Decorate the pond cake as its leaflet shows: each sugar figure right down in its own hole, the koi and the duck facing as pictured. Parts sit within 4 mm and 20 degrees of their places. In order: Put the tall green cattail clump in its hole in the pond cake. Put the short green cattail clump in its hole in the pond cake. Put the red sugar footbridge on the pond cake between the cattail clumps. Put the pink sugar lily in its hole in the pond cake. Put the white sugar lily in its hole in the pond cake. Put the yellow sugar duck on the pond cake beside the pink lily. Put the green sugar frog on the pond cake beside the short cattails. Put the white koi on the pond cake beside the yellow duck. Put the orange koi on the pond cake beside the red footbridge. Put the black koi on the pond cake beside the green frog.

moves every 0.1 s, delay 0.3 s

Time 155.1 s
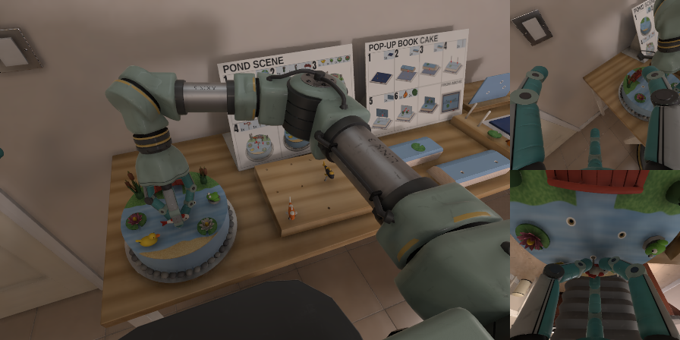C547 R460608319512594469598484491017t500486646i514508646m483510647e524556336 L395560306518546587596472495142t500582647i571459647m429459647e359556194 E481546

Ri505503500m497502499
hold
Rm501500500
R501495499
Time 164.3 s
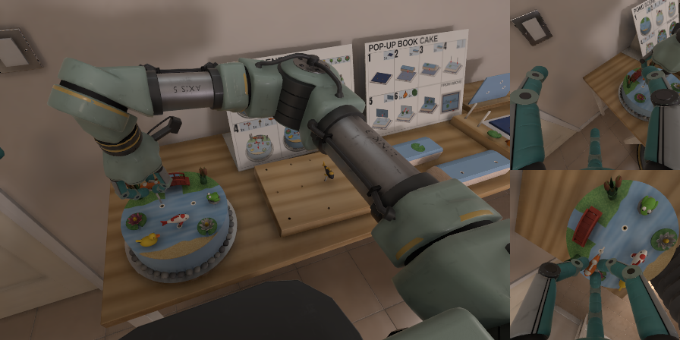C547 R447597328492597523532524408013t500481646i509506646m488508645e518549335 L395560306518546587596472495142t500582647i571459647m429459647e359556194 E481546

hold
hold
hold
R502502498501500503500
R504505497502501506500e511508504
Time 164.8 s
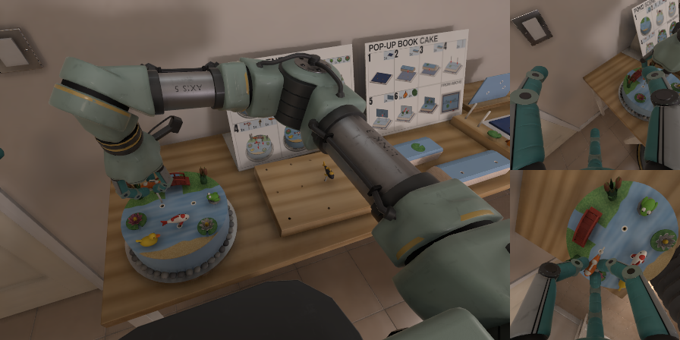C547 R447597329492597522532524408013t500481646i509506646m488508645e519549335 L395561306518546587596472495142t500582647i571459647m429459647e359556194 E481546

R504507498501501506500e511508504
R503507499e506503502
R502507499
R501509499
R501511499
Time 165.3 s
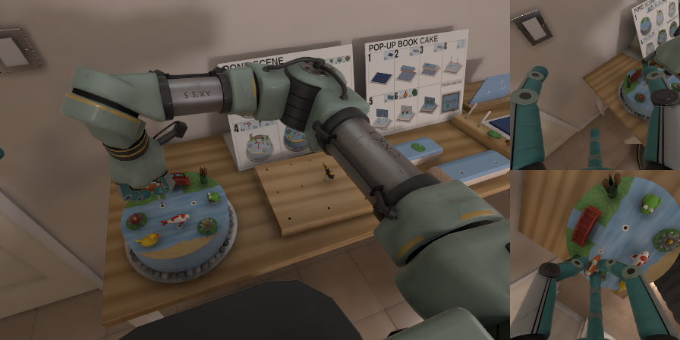C547 R447598328488596524530527408013t500481646i509506646m488508645e522551336 L395561306518546587596472495142t500582647i571459647m429459647e359556194 E481546

R501513499
R502513499
R502512499
R502510499
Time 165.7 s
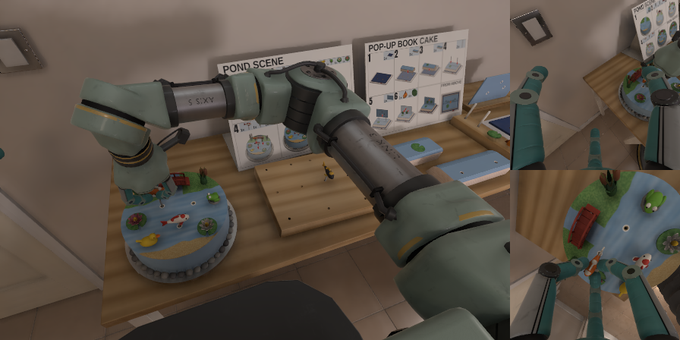C547 R447602328486596524529527408013t500481646i509506646m488508645e522552336 L395561306518546587596472495142t500582647i571459647m429459647e359556194 E481546

R501508499
R501504500
hold
hold
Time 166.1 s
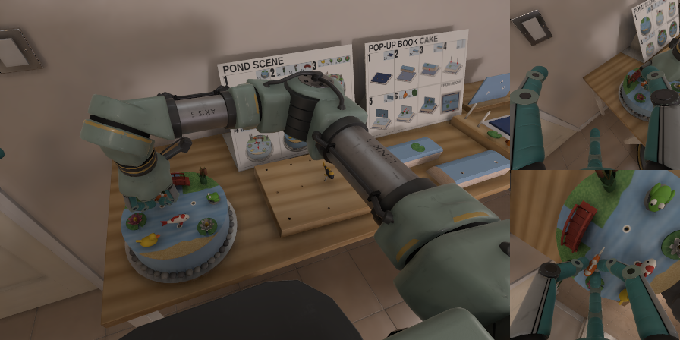C547 R448607328486596524529527408013t500481646i509506646m488508645e522556336 L395561306518546587596472495142t500582647i571459647m429459647e359556194 E481546

hold
Rt500503499i499498499m501498499
Rt500499500i499500500m501500500
Rt500498500i501501500m499501500
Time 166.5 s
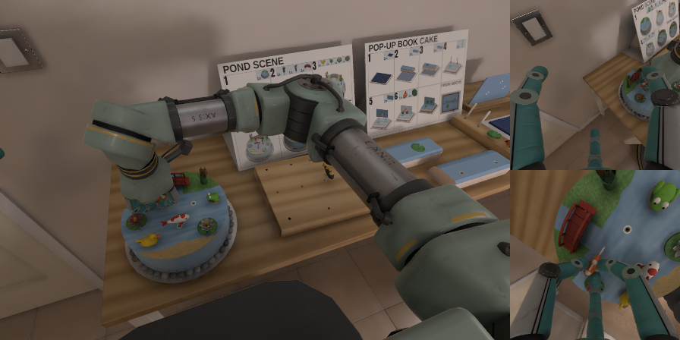C547 R447609328486596524529527408013t500481646i509506646m488508645e522557336 L395561306518546587596472495142t500582647i571459647m429459647e359556194 E481546

Rt500497500i503501500m497502500
Rt500497500i504502500m496502500
Rt500493500i511506500m492504500
Rt500496500i511506500m493503501
Rm494503501
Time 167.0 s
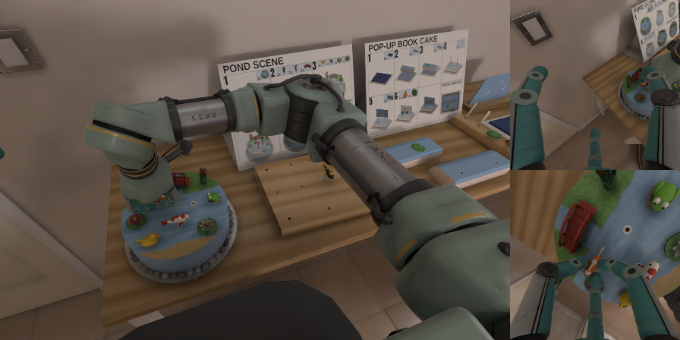C547 R447609328486596524529527408018t500478647i511507646m486509645e522557336 L395561306518546587596472495142t500582647i571459647m429459647e359556194 E481546

hold
hold
R501495499
R501489499
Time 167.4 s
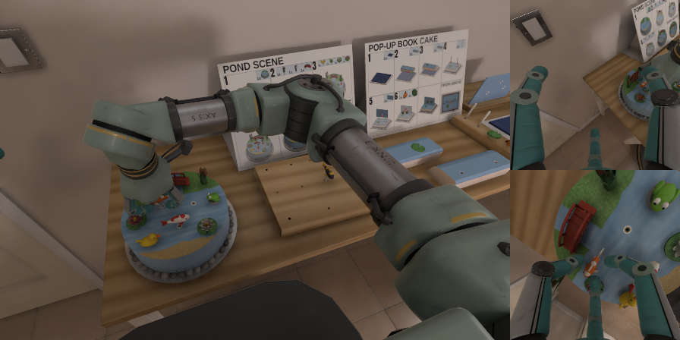C547 R447609328486596524529527408034t500474647i521513646m479512646e522557336 L395561306518546587596472495142t500582647i571459647m429459647e359556194 E481546

R505481500500501501500
R512475503499502501500
R526474507497504502500
R542477513495506503500
R555484517494507503500
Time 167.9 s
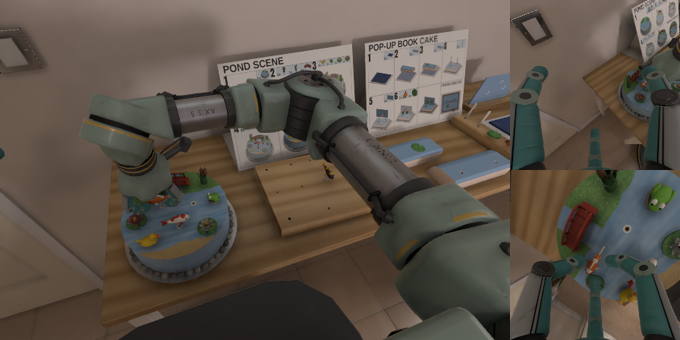C547 R447607328486596524529527408036t500474647i522513646m478513646e522555336 L395561306518546587596472495142t500582647i571459647m429459647e359556194 E481546

R561489519494508503500
R562493518493508503500
R561495518493508503500
R561496519493508502500
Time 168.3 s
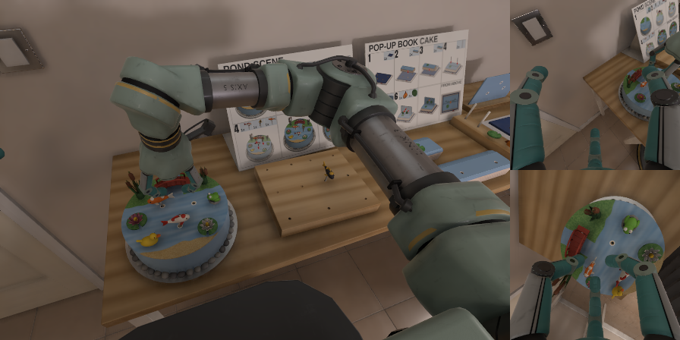C547 R460598333484597520522523405036t500474647i522513646m478513646e537551340 L395561306518546587596472495142t500582647i571459647m429459647e359556194 E481546

R561498519494508502500
R561499519494508502500e559510488
R561501519494507502500 Le500504505
R562502519493507502500
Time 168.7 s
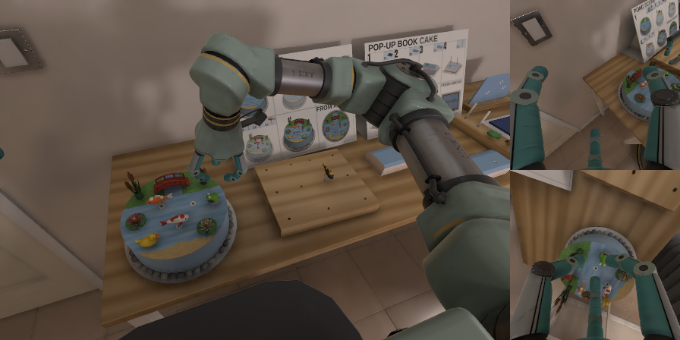C547 R482596339482598513512516402036t500474647i522513646m478513646e560554340 L395561306518546587596472495142t500582647i571459647m429459647e359555194 E481546

R562502519493508502500
R562504518493508502500
R561505518494508501500
R560507519494508501500
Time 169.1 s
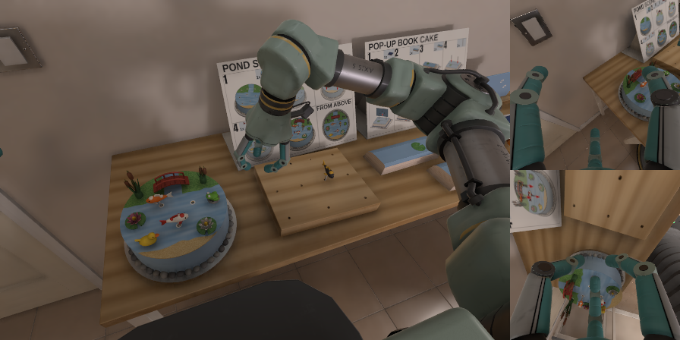C547 R503596347481598507502508400036t500474647i522513646m478513646e582556335 L395560306518546587596472495142t500582647i571459647m429459647e359556194 E481546

R560509519494508501500
R557512518493508501500
R552515516494508501500
R541518512494507501500
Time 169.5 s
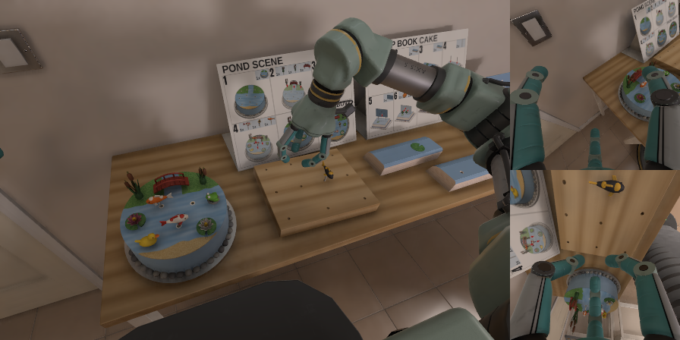C547 R525598354479598501492499400036t500474647i522513646m478513646e600557326 L395560306518546587596472495142t500582647i571459647m429459647e359556194 E481546

R528521508495506501500
R516518504
R507510501499502500500
hold
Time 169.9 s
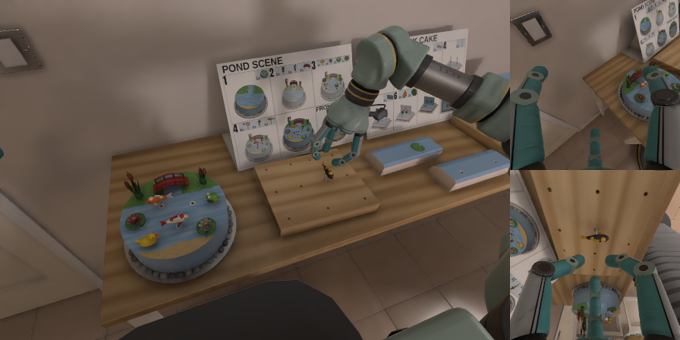C547 R544604360477597495482491402036t500474647i522513646m478513646e610559318 L395560307518547587596472495142t500582647i571459647m429459647e358556194 E481546

hold
hold
R500499499
R499499499
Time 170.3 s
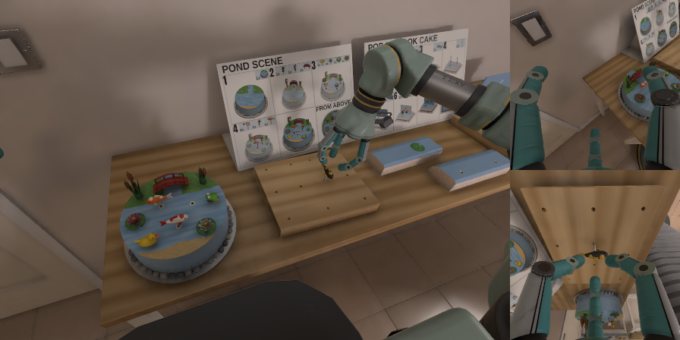C547 R548609362476597493479488403036t500474647i522513646m478513646e612560316 L395560307518547587596472495142t500582647i571459647m429459647e358556194 E481546

R498500499
hold
hold
hold
R501504498500497500500
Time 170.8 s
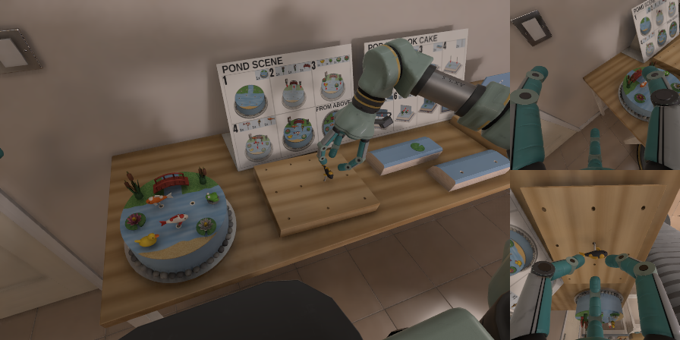C547 R548609362477597493479488403036t500474647i522513646m478513646e611560317 L395560307518547587596472495142t500582647i571459647m429459647e358556194 E481546

R501510498500494500500
R501518498500494500500
R501521498
R501518498
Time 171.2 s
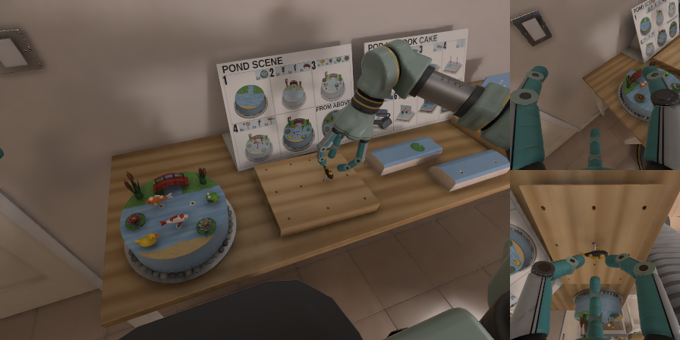C547 R548610361477597493481488403036t500474647i522513646m478513646e611561317 L395560307518546587596472495142t500582647i571459647m429459647e358556194 E481546

R500512499
R500505499
hold
hold
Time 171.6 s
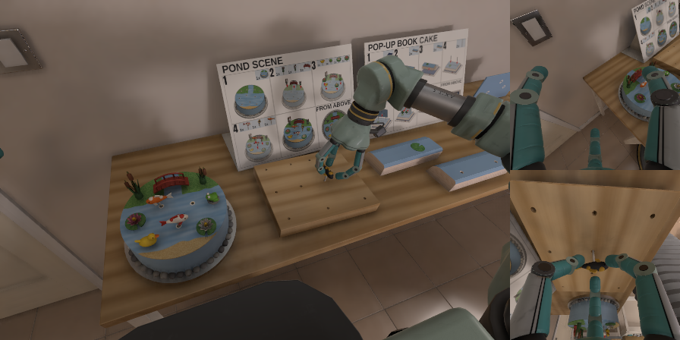C547 R548617361477597491485488402036t500474647i522513646m478513646e611563316 L395560307518547587596472495142t500582647i571459647m429459647e358556194 E481546

hold
Rt500505500i497498500m504498500
hold
Rt500505500i497498500m504498500
Rt500505500i496498500m504497500
Rt500505500i496498500m504497500
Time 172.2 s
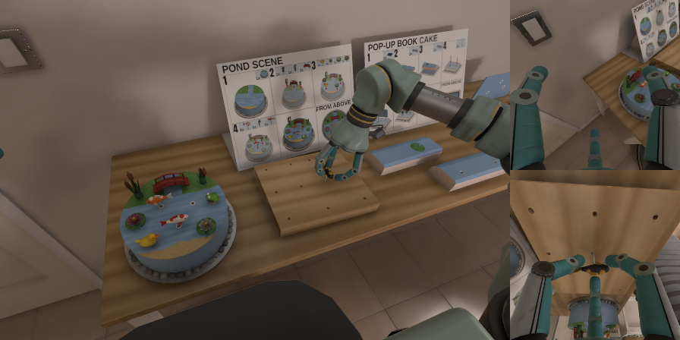C547 R548618361477597492485488402034t500475647i522513646m479513646e611564316 L395560307518547587596472495142t500582647i571459647m429459647e358556194 E481546

Rt500505500i496498500m504497500
Rt500505500i496498500m504498500
Rt500505500i496497500m504498500
Rt500502499i498498499m503498499
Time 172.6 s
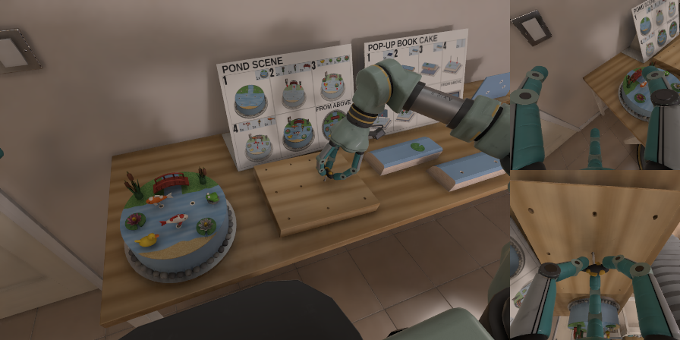C547 R548618361477597492485488402023t500482647i518511646m484509646e611564316 L395560307518547587596472495142t500582647i571459647m429459647e358556194 E481546

Rt500504497i495497497m507496496
hold
Rt500506498i494498498m508495497
Ri494499498
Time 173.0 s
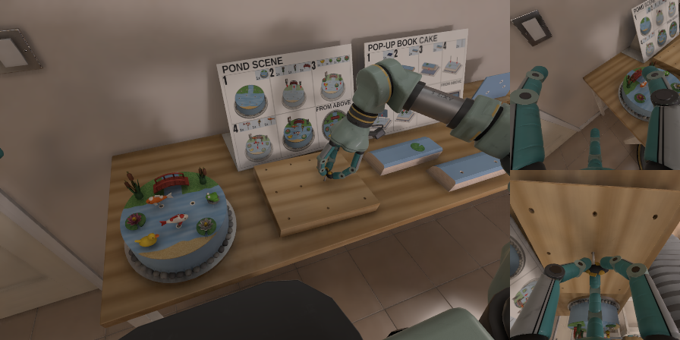C547 R548618361477597492485488402017t500485647i516508647m485509648e611564316 L395560307518547587596472495142t500582647i571459647m429459647e358556194 E481546

hold
R501499499i494500498
R501497499
R500493499
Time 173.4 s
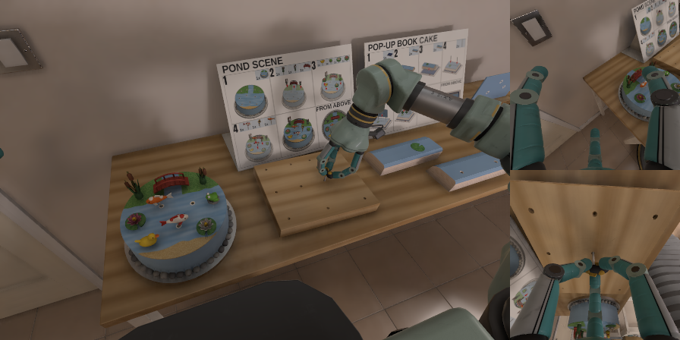C547 R548618361477597492485488402015t500486647i514507646m485508647e611564316 L395560307518546587596472495142t500582647i571459647m429459647e359556194 E481546

R500488499
R500483499
R500478499i495501499m508494496
R500476499500496500500
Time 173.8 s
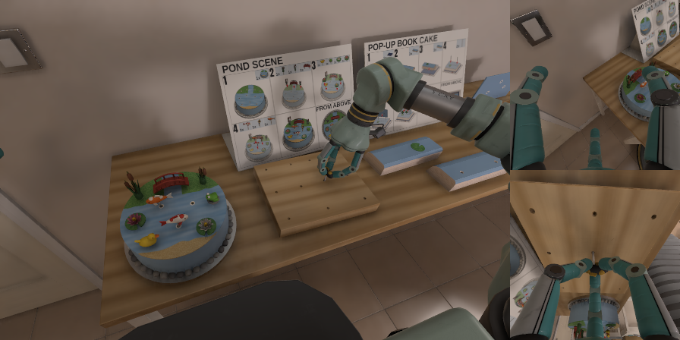C547 R548617361477597491485488402015t500487647i513508646m485509648e611564316 L395560307518547587596472495142t500582647i571459647m429459647e358556194 E481546

R499474499500488500500
R496475498500481500500
R491476497500478500500
R486479495500478500500
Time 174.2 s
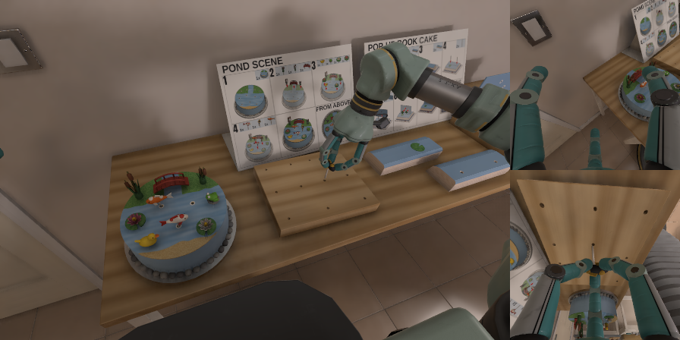C547 R548609361477597491487488402015t500487647i513508646m485509648e611561317 L395560307518546587596472495142t500582647i571459647m429459647e358556194 E481546

R483481494500478499500
R481484493500478500500
R479486493500477500500
R478488493500477500500
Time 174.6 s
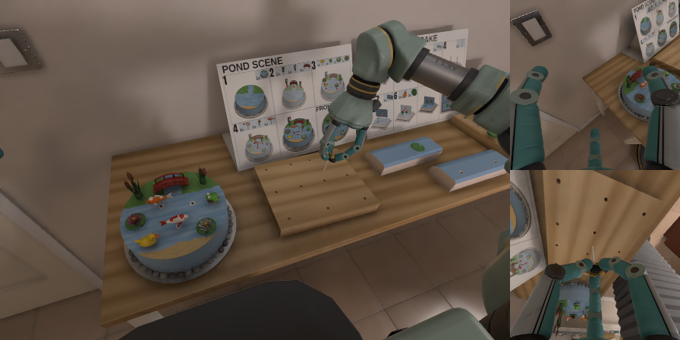C547 R544601360481597485514488402015t500487647i513508646m485509648e607556320 L395560307518547587596472495142t500582647i571459647m429459647e358556194 E481546

R477488492500477500500t500503499i496500499m509494495
R477489492500478500500
R477490491500478500500
R477491491500478500500
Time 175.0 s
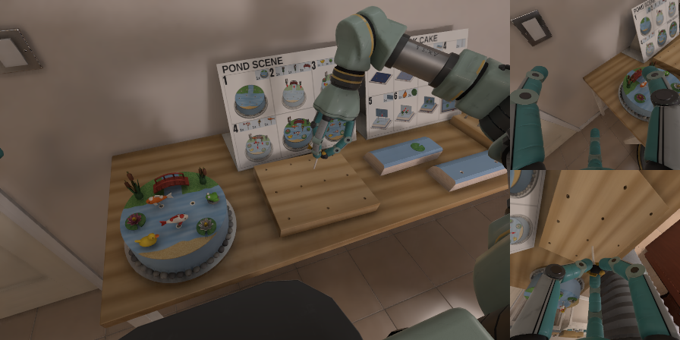C547 R538597358485597481538488408015t500487647i513508646m485509648e601552325 L395560307518547587596472495142t500582647i571459647m429459647e359556194 E481546

R477492491500478500500
R477493492500478501500
R477494492500478500500
R476494492500478500500
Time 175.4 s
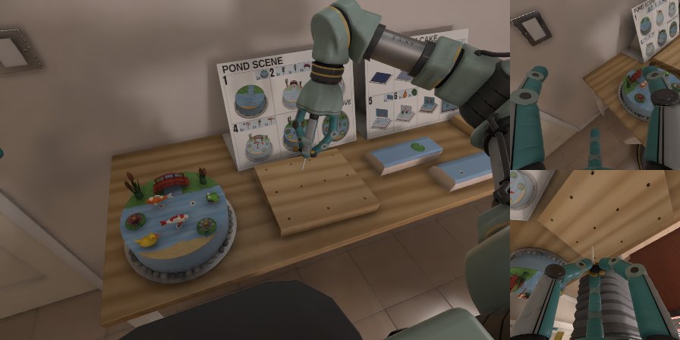C547 R528594354492597477565488425015t500487647i513508646m485509648e593548330 L395560306518547587596472495142t500582647i571459647m429459647e359556194 E481546

R476494491500478500500
R476494491500478501500
R477494491500478501500
R477495491500478500500
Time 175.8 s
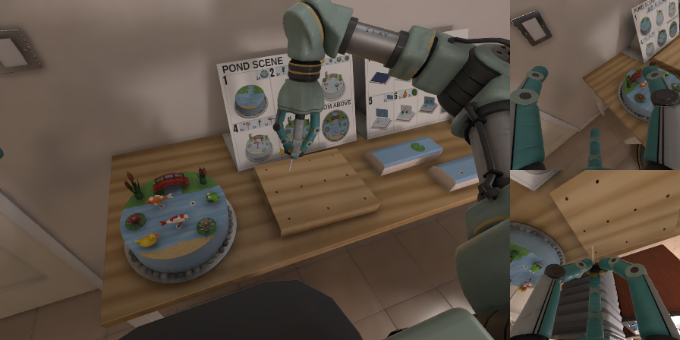C547 R520592352499597476583488446015t500487647i513508646m485509648e584545334 L395560306518547587596472495142t500582647i571459647m429459647e359556194 E481546

R477495491500477500500
R476496491500477500500
R476496491500478500500
R476496491500478500500
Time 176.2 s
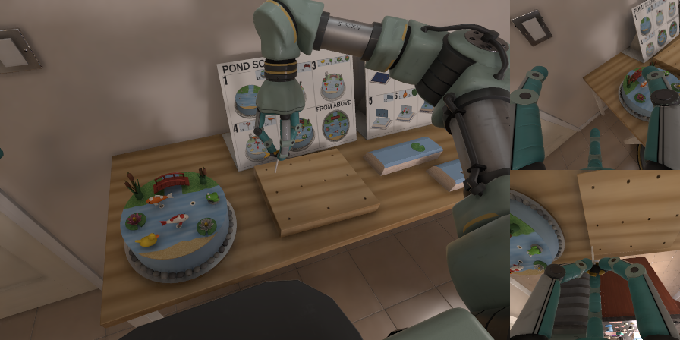C547 R512590349504597476594488468015t500487647i513508646m485509648e575541336 L395560306518547587596472495142t500582647i571459647m429459647e359555194 E481546

R477496491500478501500
R477497491500478501500
R477497491500478501500
R477497491501478500500
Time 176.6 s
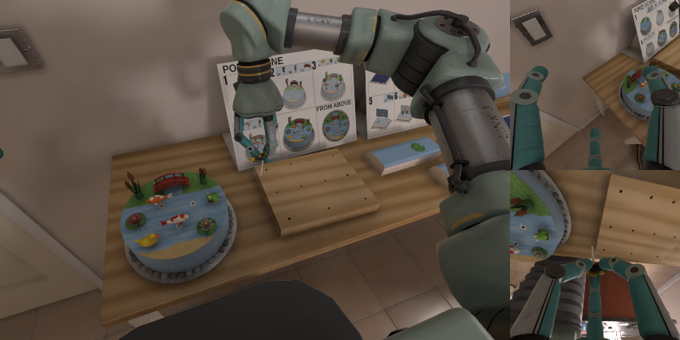C547 R502589346512597479599488499015t500487647i513508646m485509648e564537338 L395560306518547587596472495142t500582647i571459647m429459647e359555194 E481546

R477498491501478500500
R477498491500478500500
R477498491500477501500e470497499
R477499491500477501500
